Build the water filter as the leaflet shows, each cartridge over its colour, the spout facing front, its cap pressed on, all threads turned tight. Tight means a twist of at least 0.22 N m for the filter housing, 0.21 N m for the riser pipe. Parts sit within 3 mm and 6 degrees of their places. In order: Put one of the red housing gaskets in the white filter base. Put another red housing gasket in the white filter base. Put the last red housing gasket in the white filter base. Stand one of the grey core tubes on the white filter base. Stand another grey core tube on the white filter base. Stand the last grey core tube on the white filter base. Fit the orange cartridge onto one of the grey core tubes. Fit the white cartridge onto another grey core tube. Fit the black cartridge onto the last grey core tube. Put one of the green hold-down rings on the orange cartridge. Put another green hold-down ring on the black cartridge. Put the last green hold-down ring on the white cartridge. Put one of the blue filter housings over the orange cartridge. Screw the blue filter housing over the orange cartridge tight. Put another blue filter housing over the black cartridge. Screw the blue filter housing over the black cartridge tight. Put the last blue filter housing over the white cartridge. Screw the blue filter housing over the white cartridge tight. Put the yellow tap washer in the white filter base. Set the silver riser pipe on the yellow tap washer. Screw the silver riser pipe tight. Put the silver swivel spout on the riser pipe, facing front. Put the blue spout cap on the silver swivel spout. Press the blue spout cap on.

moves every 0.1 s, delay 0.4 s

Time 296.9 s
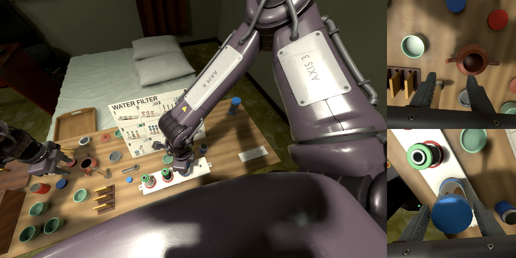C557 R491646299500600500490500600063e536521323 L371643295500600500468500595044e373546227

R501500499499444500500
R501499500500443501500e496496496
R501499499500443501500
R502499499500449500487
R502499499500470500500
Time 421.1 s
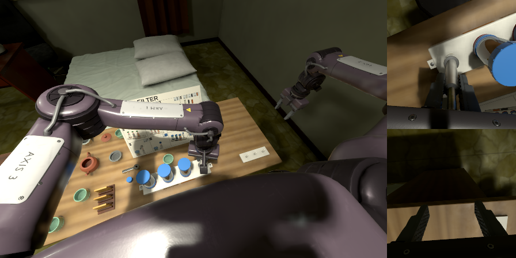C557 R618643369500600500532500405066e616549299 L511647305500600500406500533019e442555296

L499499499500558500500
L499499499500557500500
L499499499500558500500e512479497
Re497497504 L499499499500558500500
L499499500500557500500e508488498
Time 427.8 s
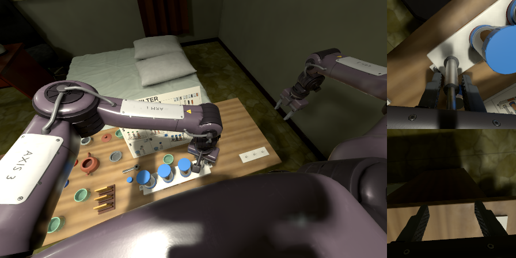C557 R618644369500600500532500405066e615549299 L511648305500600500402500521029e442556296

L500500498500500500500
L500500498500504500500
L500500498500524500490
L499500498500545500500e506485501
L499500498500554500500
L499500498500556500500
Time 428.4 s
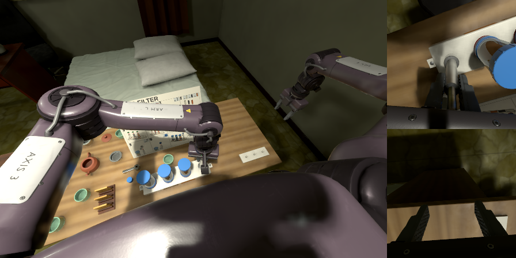C557 R618644369500600500532500405066e615549299 L511648305500600500401500510019e441556296

L499500498500557500500
L499500499500557500500e510481499
L498500499500556500500
L498500499500556500500
L498500499500557500500e512481497
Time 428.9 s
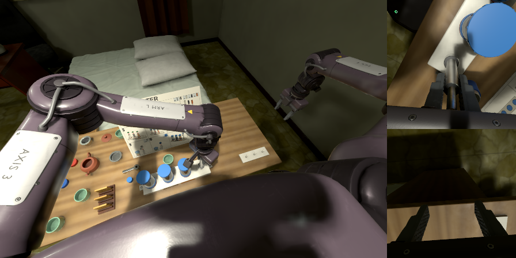C557 R618644369500600500532500405066e615549299 L511648305500600500445500584019e444548296

L498500500500557500500e511485497
L498500500500556500500e505495499
L498500500500556500500e502501500
L499500501500556500500e501504501
L499500501500556500500e503501500
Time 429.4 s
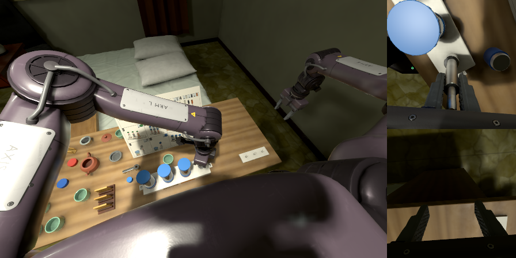C557 R618644369500600500532500405066e615549299 L511648305500600500548500588019e449538295

L499500501500556500500e503500500
L499500501500556500500e502501500
L500500501500556500500e503501500
L500500501500557500500e503501500
L500500501500557500500e503501500
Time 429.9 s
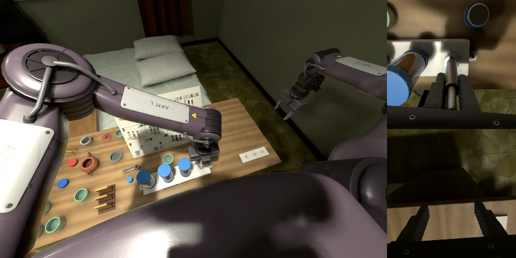C557 R618644369500600500532500405066e615549299 L511648305500600500600500500019e449537295

L500500501500556500500e502501500
L501500500500556500500e503501500
L501500500500557500500e501505501
L501500500500557500500e502505501
L501500499500556500500e504500500
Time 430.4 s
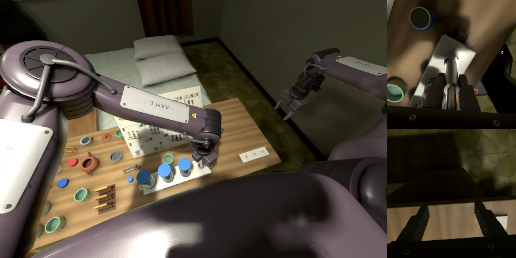C557 R618644369500600500532500405066e615549299 L511648305500600500548500412019e449537295

L501500499500556500500e503501500
L501500499500557500500
L501500499500557500500
L500500498500553500500
L500500498500533500500
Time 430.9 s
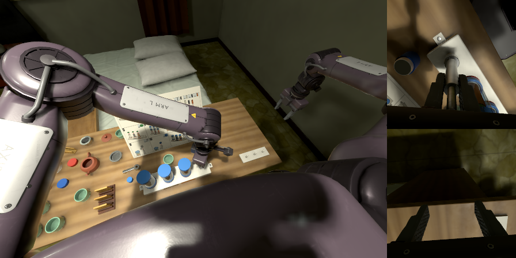C557 R618644369500600500532500405066e615549299 L511648305500600500446500416019e449537295

hold
hold
hold
L500500498500500500510
hold
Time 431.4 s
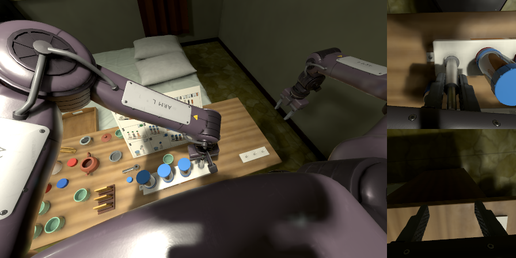C557 R618644369500600500532500405066e615549299 L511648305500600500401500483019e453530293

hold
hold
hold
hold
L499499499500489500500
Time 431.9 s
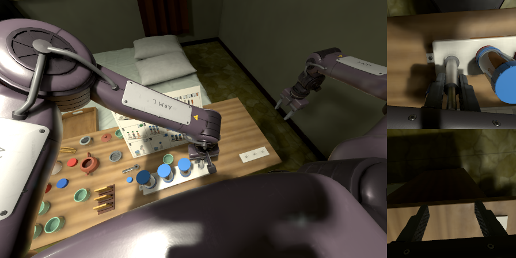C557 R618644369500600500532500405066e615549299 L511648305500600500401500484029e453531293

L499499499500471500500
L499499500500459500500
L499499499500455500500
L499500499501454500500
L499500499501454500500
L499499499500455500500
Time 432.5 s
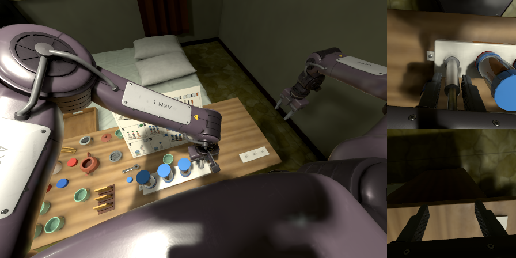C557 R618644369500600500532500405066e615549299 L511648305500600500410500456029e450534294

L500499499500455500500
L500499498500465500483
L499500498500483500500
hold
hold
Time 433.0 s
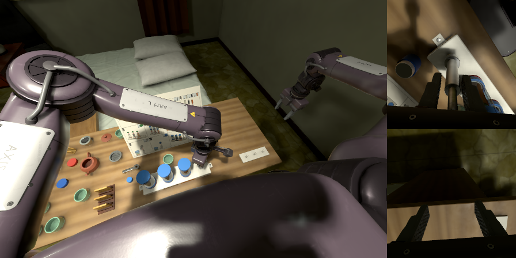C557 R618644369500600500532500405066e615549299 L511648305500600500475500403029e446543296

hold
hold
L500499500500510500500
L500499500500528500500
L500499500500540500490
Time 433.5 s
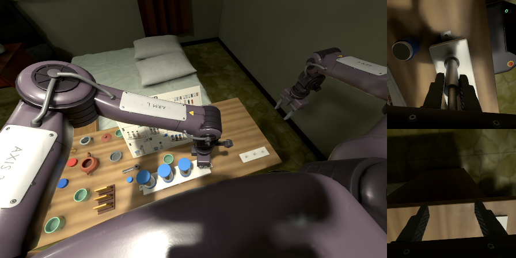C557 R618643369500600500532500405066e615549299 L511648305500600500499500400019e445545296

L499499500500544500500
L499499500500544500500
L499499500500544500500
L499499500500536500500
L500499500500522500500
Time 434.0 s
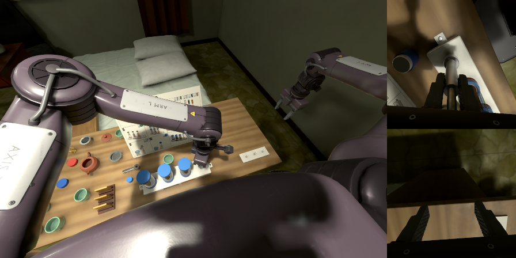C557 R618643369500600500532500405066e615549299 L511648305500600500457500410019e448540295

L500499499500511500500
hold
hold
L500499499500518500500
L500499499500532500500
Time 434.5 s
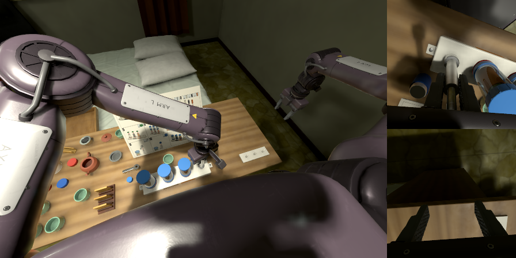C557 R618643369500600500532500405066e615549299 L511648305500600500414500449019e451534294

L500499498500527500500
L499499498500515500500
hold
L499499499500502500500
hold
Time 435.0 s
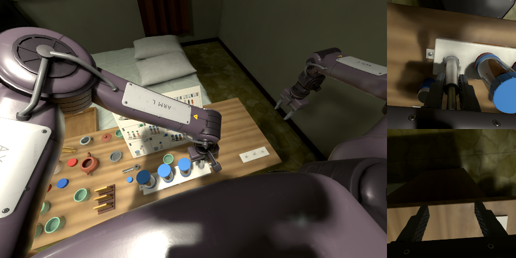C557 R618644369500600500532500405066e615549299 L511648305500600500403500476020e453531293

hold
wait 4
R489496495 L499498499500501500513
R477492491500501500478 L498497500500500500500
R465489486500503500500 L498489502500497500500
R455487483500503500500 L495479507500493500527
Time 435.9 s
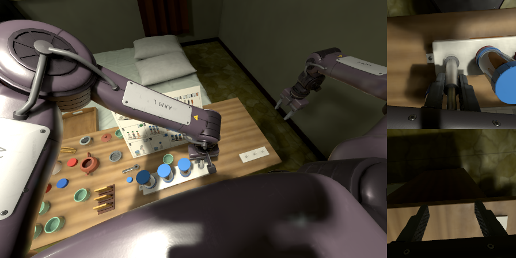C557 R618644369500600500532500405066e615549299 L511648305500600500401500484019e453531293

R451485481500503500500 L488470517500483500500
R451486479500503500500 L480475524500474500500e479497500
R452488479500503500500 L469490525500471500500
R453489478499503500500 L460506519500471500500
R453489477499503500500 L454512510500472500500
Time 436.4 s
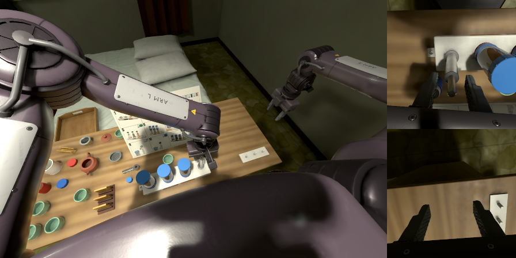C557 R598638362500600500528500404047e618550294 L508640310500600500404500471046e448527292

R453489476500503501500e495494507 L451513501500473500500
R454489474500504501500e493491510 L450512494500474500500
R454490473500504500500 L451512489500474500500
R455492472499503500500 L452512488500475501500
R455493472499503501500 L453513487500476501500
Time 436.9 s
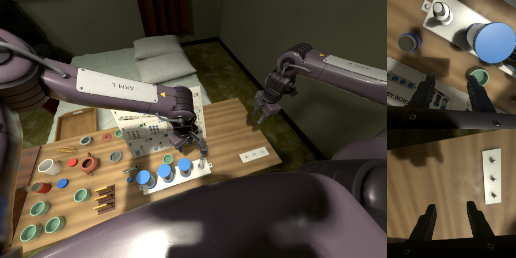C557 R573633350501600500523500403044e618549294 L487642318500600500433500426046e430531291

R455493471500503501500 L453512486501477500500
R456493469500503500500e477483524 L453512485501477500500
R457494468500503500500e474479525 L453512485500477500500
R457495468500504501500e470482525 L453513487500476500500e462519472
R458496467499504501500e464481526 L453515489500476500500e462530467
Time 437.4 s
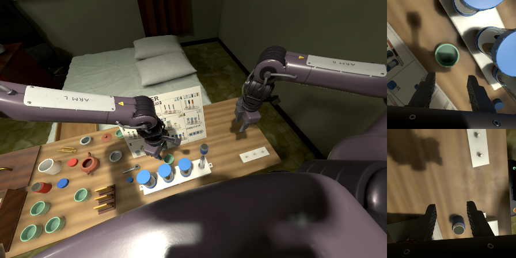C557 R548628336500600500516500401044e612544303 L461649312500600500474500403046e407536283

R459497466499503500500e459480526 L455518491500477500500e469527469
R460499465500503500500e455485525 L464519494500481500500e480521477
R462502465500503500500e454491524 L476517496500486500500e488520485
R469505471500503501500 L489509498500493501500e495513494
R478507479
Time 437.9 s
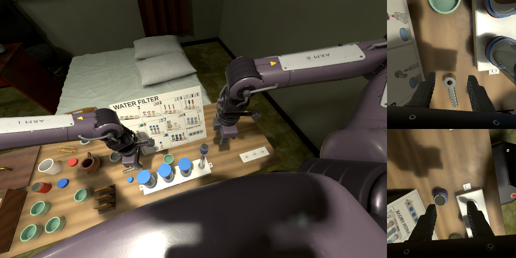C557 R526626318501600500510500401044e595533317 L436657306500600500520500402046e388546267

R490505488499501501500 L502499500
R498501496
hold
hold
hold
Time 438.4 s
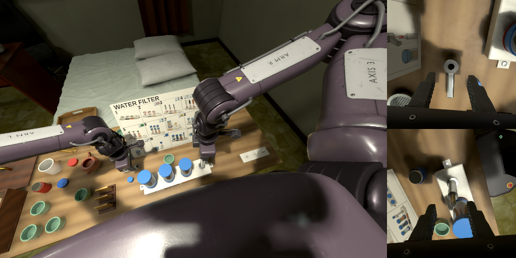C557 R512628305501600500506500400044e576531326 L429662305500600500532500405046e385551262

hold
R501499500 L501500500
L502500500
hold
R501500499
hold
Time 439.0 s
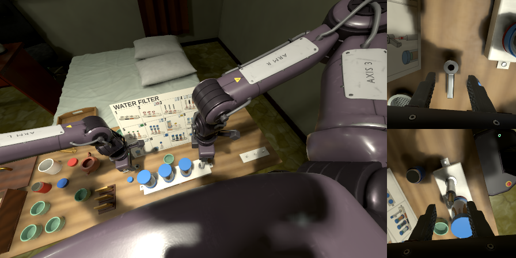C557 R511628305500600500506500400044e576531326 L429662305500600500532500405046e385551263

hold
R500518499
R501537499
R501544500
R500541500501500502500e492524506
R500526499500500510500e522517496
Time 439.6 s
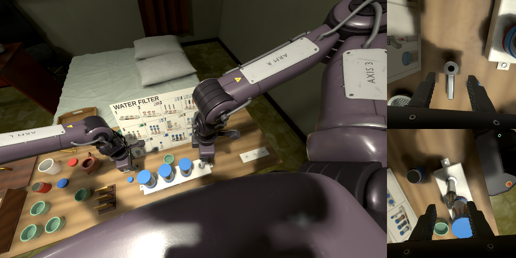C557 R511632305500600500506500400044e575533327 L430662305500600500532500405046e385551263

R500510498499500520500e557514481
R501504498499500526500e577516465
R501505498499500529500e579521452
R498512499498500530500e570529444
R497521500498501530500e550532448 L500499500
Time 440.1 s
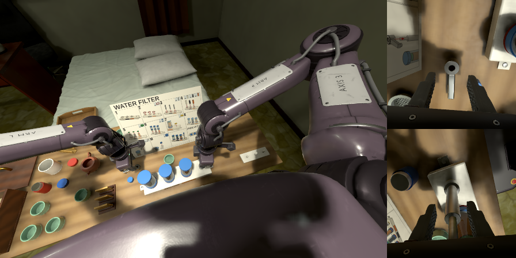C557 R512649305486599499506500400044e584545326 L430663305500600500532500405046e386552263

R500529501500501524500e526528466
R501531502501500516500e507524486
R499526500500500509500e498518499
R498519499e496515502
R499511499
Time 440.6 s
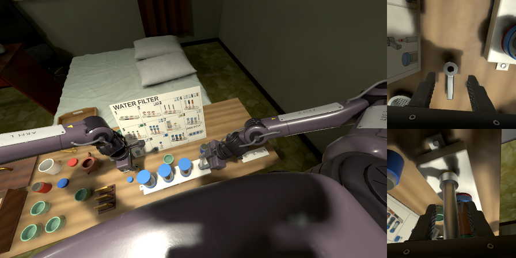C557 R510659305439579496506500400044e613559302 L429662306499600500532500405046e384551263

R500506498500500500480
R500502499
hold
hold
hold
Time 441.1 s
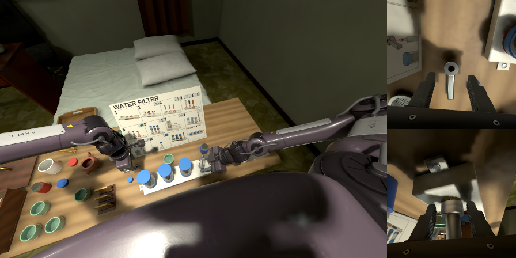C557 R511668305433574496506500400044e613565302 L429662305500600500532500405046e385551263

hold
hold
R499500500501509500500
R499500501501521500500
R500499501500525500490
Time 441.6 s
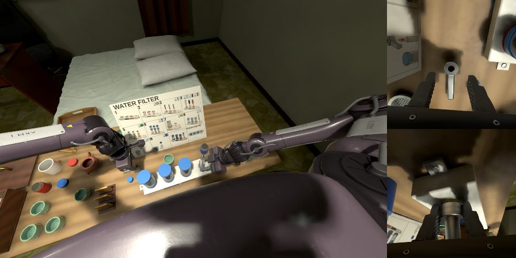C557 R511668305433574496506500400031e613565302 L429662306500600500532500405046e385551263

R501499501500521500500
R501499500500515500500
R500500500500511500500
R500499500500510500500
R500499500500509500500
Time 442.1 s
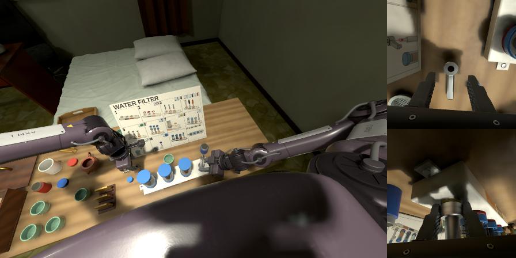C557 R510668306435575516476500403031e614568300 L429662306500600500532500405046e385551263

hold
hold
R500500500500503501513
hold
R500500500500502500500
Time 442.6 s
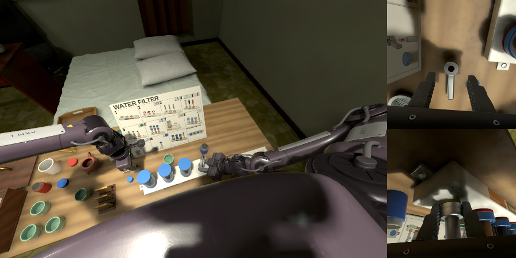C557 R511668306438575524464500407031e614570299 L429662306500600500532500405046e385551263

hold
R500499498
R500487498
R500470499
R499463498498500495500
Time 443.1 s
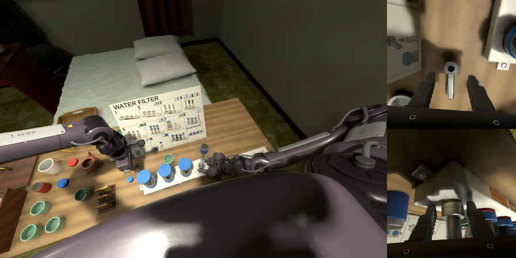C557 R511669306438574526462500408044e614570299 L429662306500600500532500405046e385551263

R499466497495500489500
R499468498493500485500e493485516
R499473498492499483500e478486537
R501478500493499482500e462485550
R503480501493500481500e451484553
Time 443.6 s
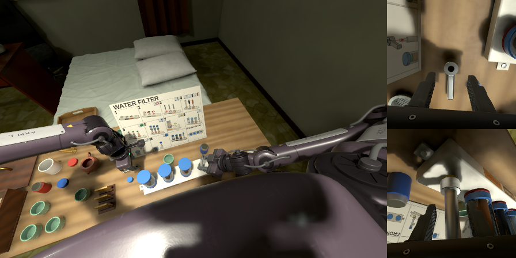C557 R510655306444580523461500408044e617563296 L429662306500600500532500405046e385551263

R503479500492500480500e444480550
R502475499490500476500e430468548
R502470499489500472500e422452540
R501478499493501479500e443462522
R500491498
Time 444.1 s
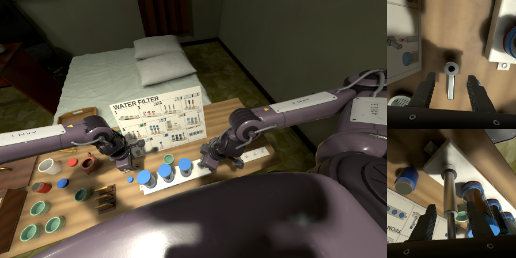C557 R511642305473596510462499407044e598555318 L429662305500600500532500405046e385551263

hold
R503499499
L502501499
L500513500
L499527500
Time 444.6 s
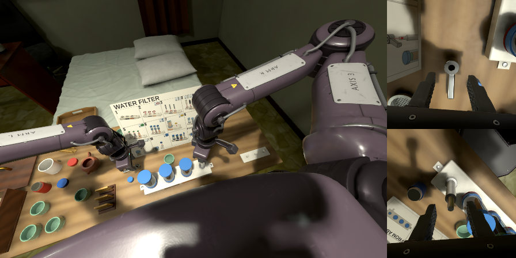C557 R512633305500600500461500408044e577541328 L430662305500600500532500405046e386551263

L500530499
L501525499
L501516499
L500509499
L500504500e500506499
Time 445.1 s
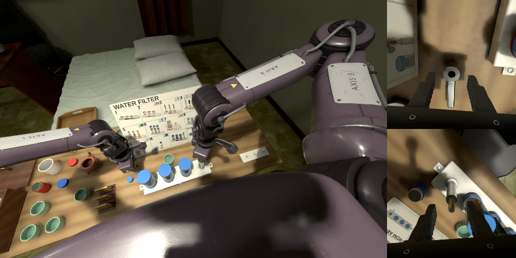C557 R512633305500600500461500408044e577541328 L430671306500600500532500405046e387556265

L500501500
L500500499
L501499499500500500478
L501499499
hold
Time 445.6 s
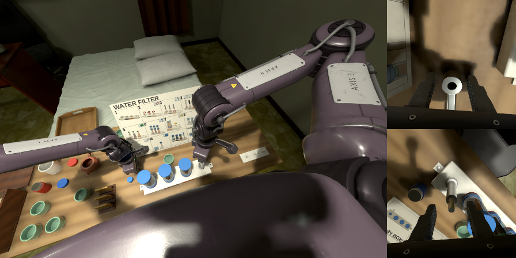C557 R512633305500600500462500408044e577541328 L429677306500600500532500405046e388561266

hold
hold
L500499499500500500495
hold
hold
R506492504e509492496 L501489499
